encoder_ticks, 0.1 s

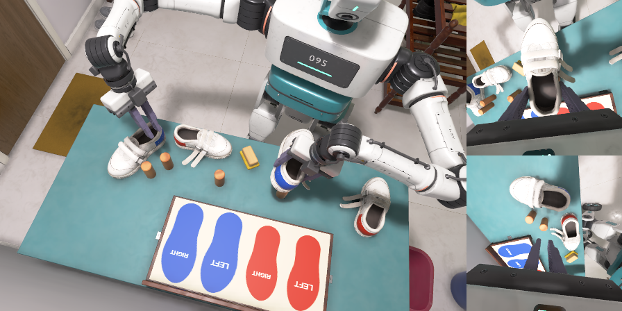R joints 103 68 -87 93 -70 91 -52, 475 -333 210, 9 31 -95, -98 19 -4, 19. L joints 86 37 -73 118 97 -89 -98, 375 65 160, 0 -26 -97, -3 97 -26, 76. Torso joints 301. Base. Camera 743 40 961, -38 -16 -91, -47 88 3
3223,2822,1053,3104,1249,3089,1456,19,3028,2475,1217,3391,3147,1030,938,76,301,0,0,2048

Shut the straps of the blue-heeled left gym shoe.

3207,2823,1058,3110,1285,3032,1746,19,3011,2489,1230,3356,3151,1061,1103,66,301,0,0,2048
